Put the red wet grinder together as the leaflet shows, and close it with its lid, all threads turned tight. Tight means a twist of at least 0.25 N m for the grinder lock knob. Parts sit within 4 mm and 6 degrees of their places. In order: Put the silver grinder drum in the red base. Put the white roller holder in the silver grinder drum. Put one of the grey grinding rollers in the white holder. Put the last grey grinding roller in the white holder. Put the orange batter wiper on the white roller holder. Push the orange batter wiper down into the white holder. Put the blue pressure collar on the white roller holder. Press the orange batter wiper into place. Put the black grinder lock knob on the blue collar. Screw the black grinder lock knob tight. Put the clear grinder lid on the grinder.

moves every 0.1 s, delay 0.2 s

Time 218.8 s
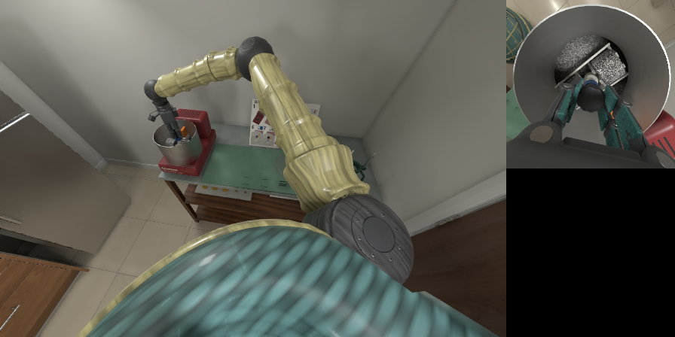C552 R391654428501600500472501596038e496553392 E461552

R493499498501553501500
R493499498501553501500e490485493
R493499499502553501500
R493499499502553501500
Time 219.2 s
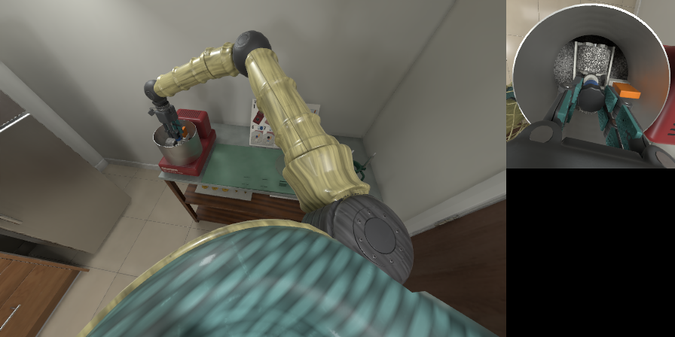C552 R391654428501600499541500591038e494550391 E461552

R494499500501553501500
R494499500501553501500
R494499500501553501500
R494499500501553501500
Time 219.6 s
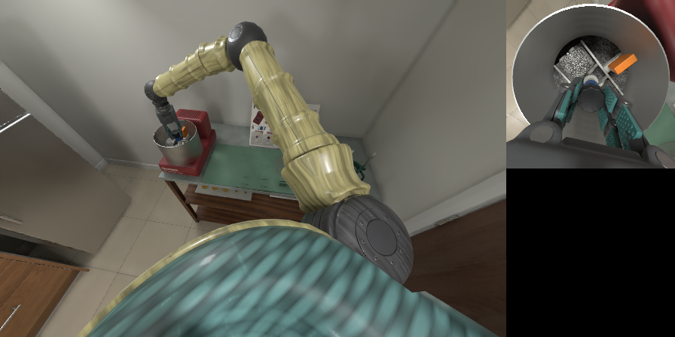C552 R391655427501600499594500534038e491545389 E461552

R495499500501553500500e485484488
R495499499501553501500
R495499499501553501500
R496498499501553501500
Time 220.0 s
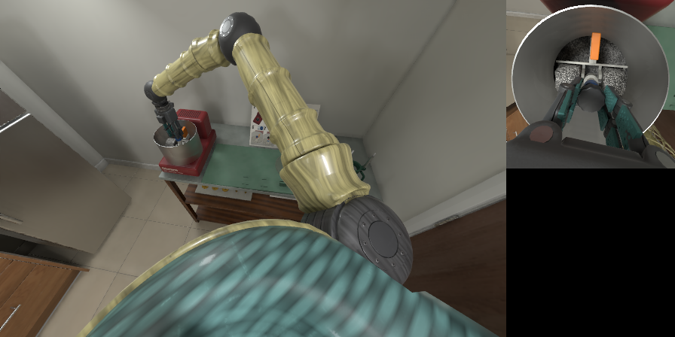C552 R391655427501600499590499456038e486539385 E461552

R496498499501552501500
R496498498501545500500
R496498498501534501514
R496498497501507501500
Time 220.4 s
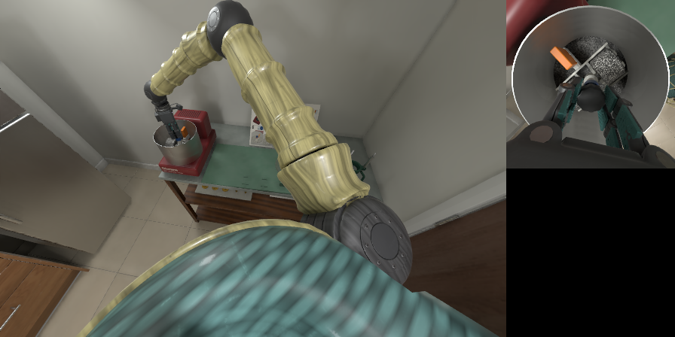C552 R391655427500600499531499405038e481534380 E461552

R498498498501478500500e503502503
R501500500500460499500
R501501501500451500500
R501501501500448500500
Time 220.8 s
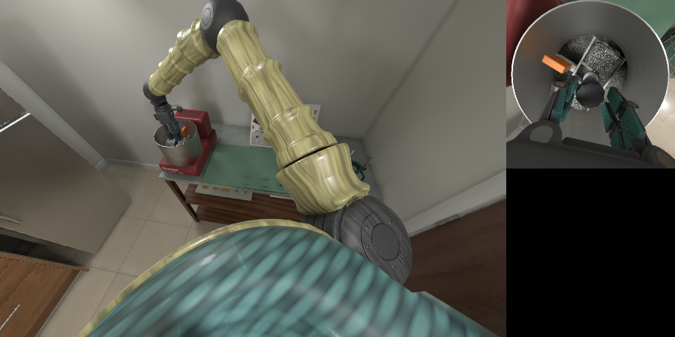C552 R390654427500600500519500402052e480533380 E461552

R501499501500448500500
R499499499500448500500
R499500499500447500500
R500500499500447500500e508511507
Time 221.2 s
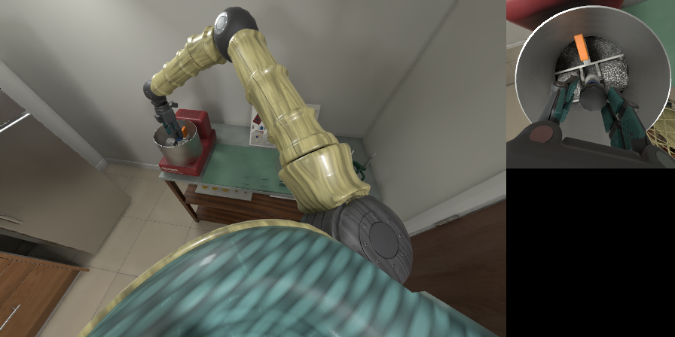C552 R390654427500600500582500443052e486538384 E461552

R501501500500448500500
R500500499501448500500
R500500500501448500500
R500500499500448499500
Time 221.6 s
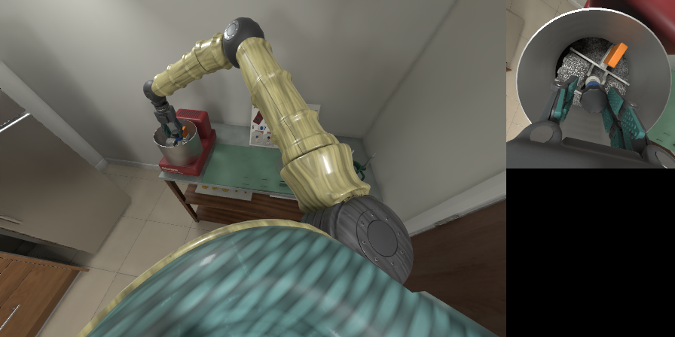C552 R390654427500600499598500520052e490544388 E461552

R500500499500447499500
R500500500500447500500
R500500500500448500500
R500500500500448500500
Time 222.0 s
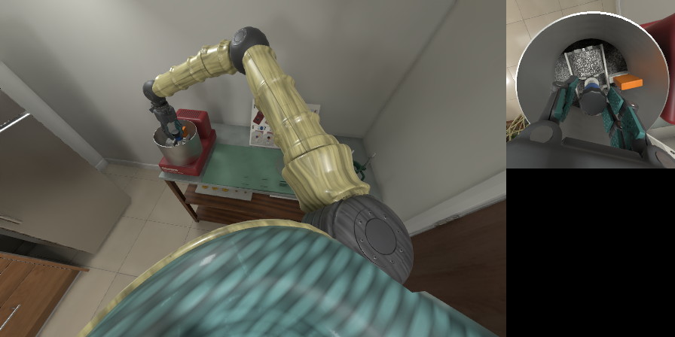C552 R390654427500600500544499590052e495550391 E461552

R500500499500448499500
R500500499500448499500
R499499500500449500500
R500500499500450500500
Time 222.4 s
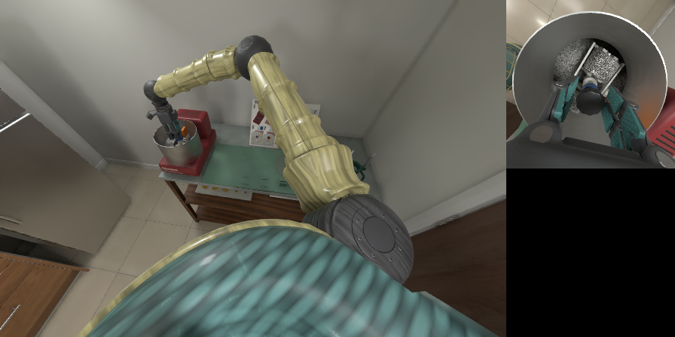C552 R390655427500600500476500597052e497554392 E461552

R500500499500450500500
R500500500500450500500
R500500500500450499500
R500500499500450499500
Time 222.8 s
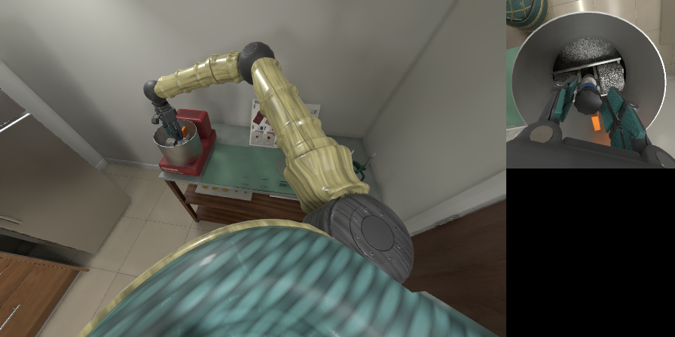C552 R390654427500600500415500553052e499558394 E461552

R500500499500450500500
R500500500500450500500
R500500500500450500500
R500500499500454500500
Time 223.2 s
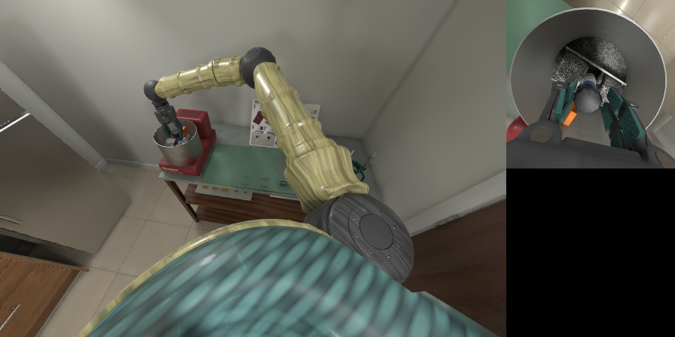C552 R390654427500600500402500479052e501562395 E461552

R500500499501460500500
R500499500500472500500
R500499500500487500500
hold
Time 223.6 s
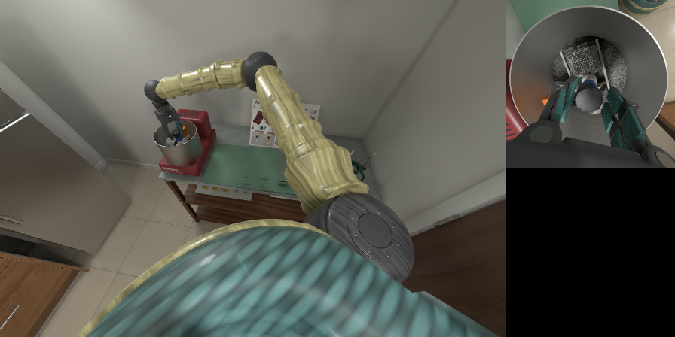C552 R390654427499600500443500418052e502565395 E461552

hold
hold
R500500499500515500460
R500500499500531500460
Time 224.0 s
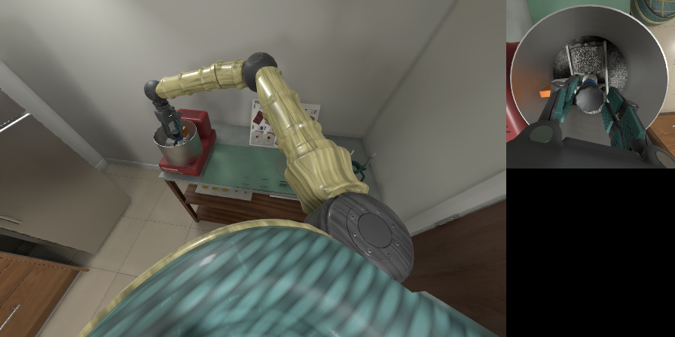C552 R390654427499600500448499415052e502565395 E461552

R499500499500541500460e496492498
R498500497500547500490
R498500497500550500490
R497500497500550501490
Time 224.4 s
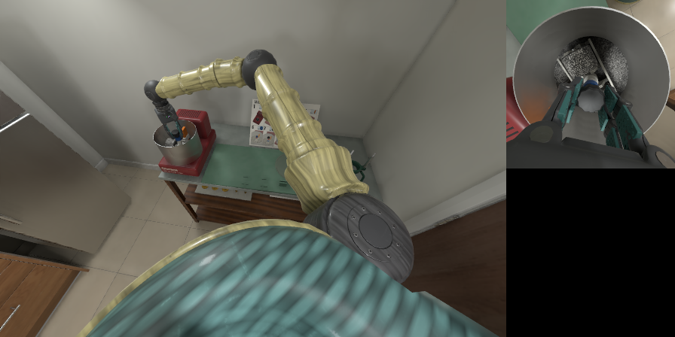C552 R390654428500600500410500457038e501562395 E461552

R497500497500550501500
R497500497500551501500
R496500497500551501500
R496500497500551501500
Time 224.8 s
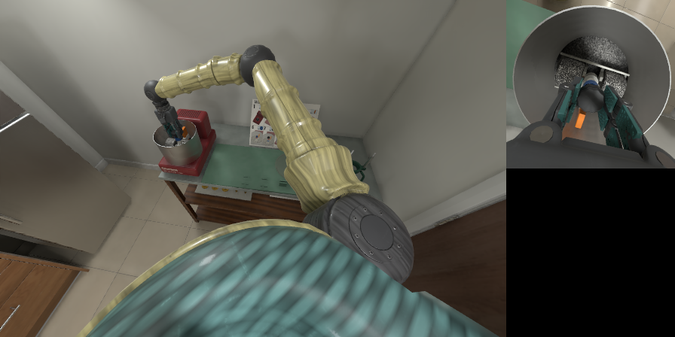C552 R391655428501600500405500532038e499559394 E461552

R496500497500550502500
R495500497500550502500e495487496
R495500497501551501500e493486495
R494499497501552501500
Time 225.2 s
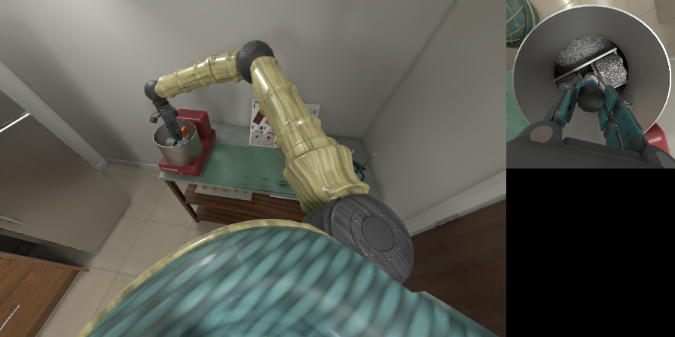C552 R391655428501600500446501584038e498557393 E461552

R494499498501553501500
R494499498501553501500
R494499498501553501500
R494499498502553501500
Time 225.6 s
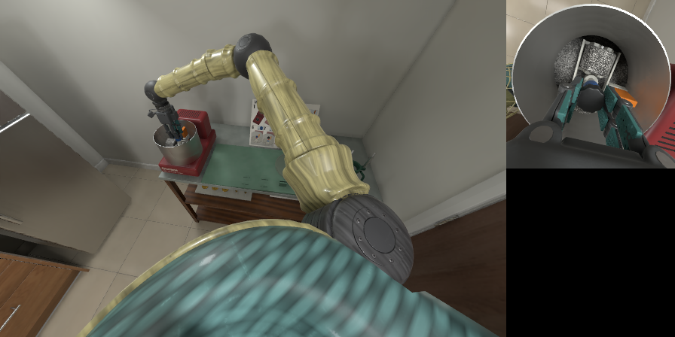C552 R391655428501600499522501598038e495552392 E461552

R494499499502553501500
R494499499501553501500
R494499499501553500500e487485491
R494499499501553500500
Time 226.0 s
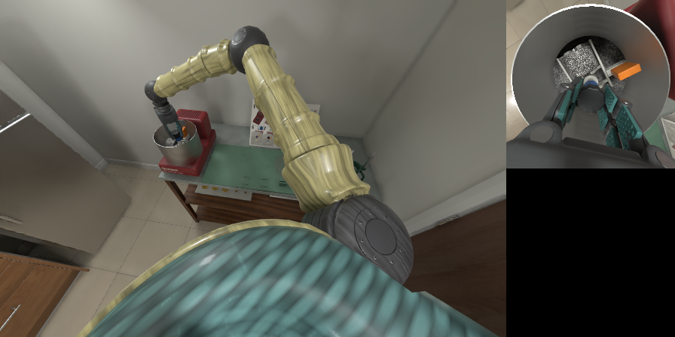C552 R391655427500600499585500552038e493548390 E461552

R494499499501553500500
R495499499501553500500
R495499499501553501500
R495499499500553501500e485486489
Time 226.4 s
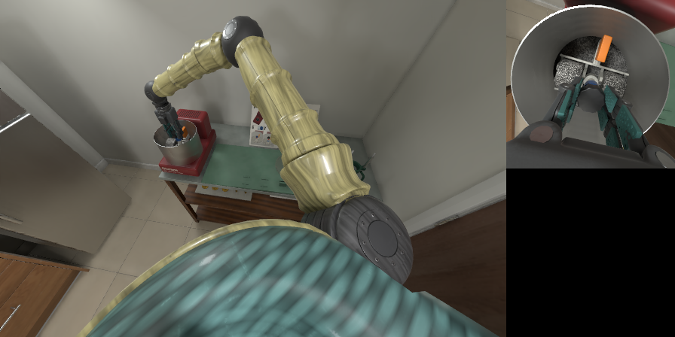C552 R391655427500600499597499474038e489542387 E461552

R495499499500553501500
R495499498501553501500
R496499498501549500500
R496498498500541501500
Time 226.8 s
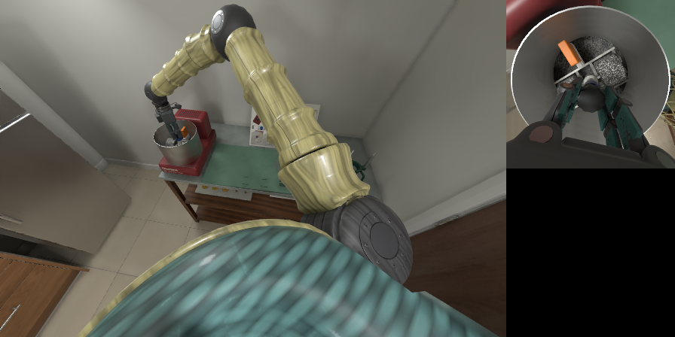C552 R391655428500600499548499412038e484536383 E461552

R496498498501521501514
R496498497501491500500
R496498497500468500500
R500500500500455500500
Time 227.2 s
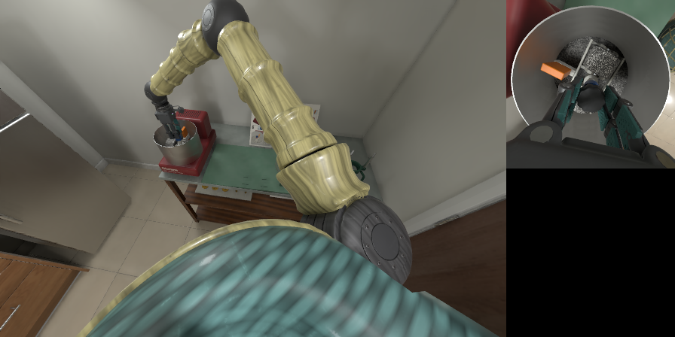C552 R391655428500600500507500400045e480533379 E461552

R501501501500449500500
R502500501500448500500
R501500500500448500500e512510508
R500500500500447500500
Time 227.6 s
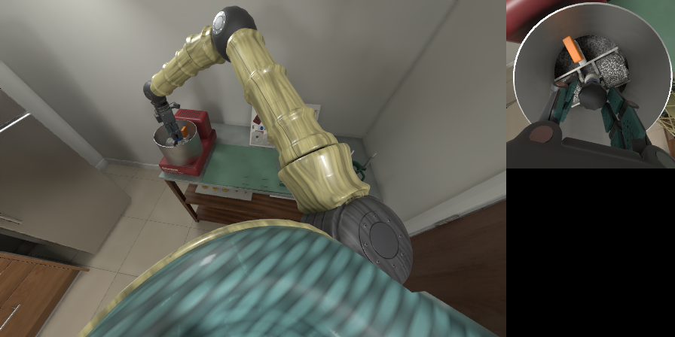C552 R390655427500600499569499428052e484537383 E461552

R498499498500447500500
R499500499500448500500
R500500500500448500500
R500500500500448500500
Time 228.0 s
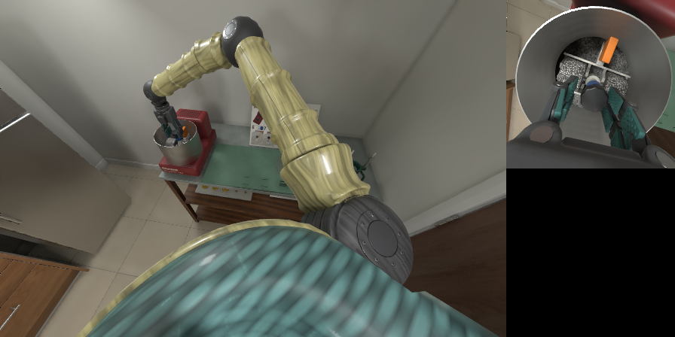C552 R390655427500600500600500500052e489542387 E461552

R500500499500447500500
R500500499500447500500
R500500500500448500500
R500500500500448500500
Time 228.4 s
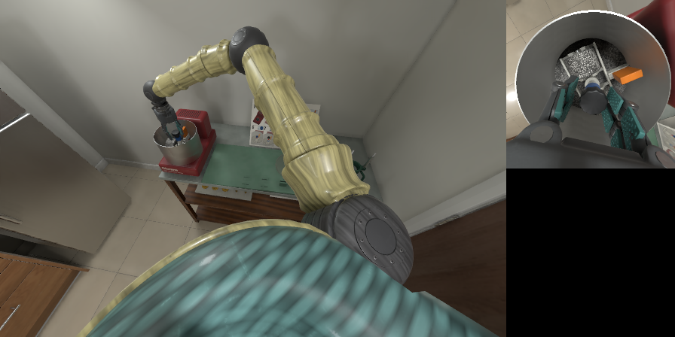C552 R390655427500600500561500579052e494549391 E461552

R500500500500447500500
R501501499500447499500e504506502
R500500499501448500500
R499499499500450500500
